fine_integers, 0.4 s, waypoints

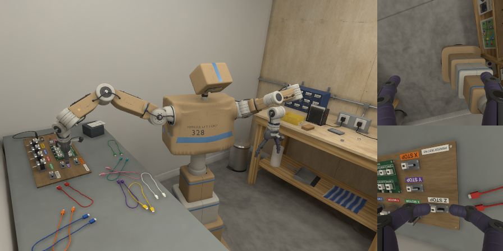R -43 -752 124, -34 -5 -94, 93 10 -34, 26, tips 0 -22 130, 0 21 131. L 314 262 193, 0 0 -100, 0 -100 0, 126, tips 0 75 146, 0 -74 147. Base. Camera 1221 -620 814, -85 37 -38, 38 92 6
-4259,-75195,12414,-19282,-21541,3944,2552,0,-2160,13002,0,2053,13088,31379,26231,19342,31414,22,-29,12610,0,7456,14602,0,-7402,14656,0,0,0

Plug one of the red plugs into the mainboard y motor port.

-179,-75787,9414,-26515,-15530,4860,2637,0,-2219,12953,0,2070,13104,31347,26256,19340,31405,23,-11,12610,0,7456,14602,0,-7402,14657,43,9,-1
